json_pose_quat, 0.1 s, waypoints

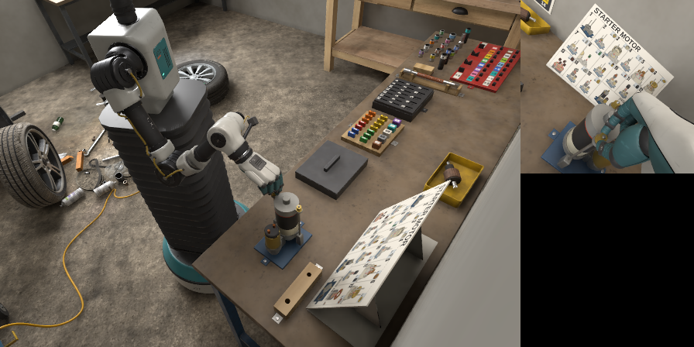R 494 -315 202, 13 -2 -99, 93 -34 13, 1, tips 15 35 124, 16 58 125, 7 44 64, -10 42 57, -22 41 52. Base. Camera 684 -927 970, -23 64 -73, 97 24 -10
{"arm": {"position": [0.494, -0.315, 0.202], "rotation": [0.048, 0.818, 0.571, 0.048], "gripper": 0.001, "thumb": [0.015, 0.035, 0.124], "index": [0.016, 0.058, 0.125], "middle": [0.007, 0.044, 0.064], "ring": [-0.010, 0.042, 0.057], "little": [-0.022, 0.041, 0.052]}, "base": [0.000, 0.000, 0.000]}

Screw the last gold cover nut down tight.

{"arm": {"position": [0.495, -0.315, 0.203], "rotation": [0.048, 0.956, 0.282, 0.066], "gripper": 0.000, "thumb": [0.017, 0.049, 0.120], "index": [0.018, 0.047, 0.120], "middle": [0.006, 0.045, 0.063], "ring": [-0.010, 0.042, 0.056], "little": [-0.022, 0.041, 0.051]}, "base": [-0.001, 0.000, -0.001]}
